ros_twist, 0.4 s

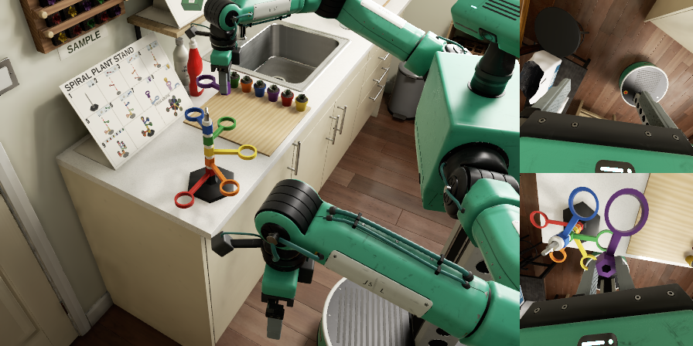R 684 -98 306, 0 0 -100, 2 -100 0, 27. L 436 547 335, 0 0 -100, 0 -100 0, 110. Base. Camera 415 933 979, 11 -72 -69, -98 -18 3

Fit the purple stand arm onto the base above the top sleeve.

right_twist: {linear: {x: 0.062, y: 0.183, z: 0.064}, angular: {x: 0.01, y: 0.00, z: 1.36}}
right_gripper: {position: 0.000}
left_twist: {linear: {x: 0.000, y: 0.000, z: 0.000}, angular: {x: 0.00, y: 0.00, z: 0.00}}
left_gripper: {position: 0.110}
cmd_vel: {linear: {x: 0.000, y: 0.000}, angular: {z: 0.000}}
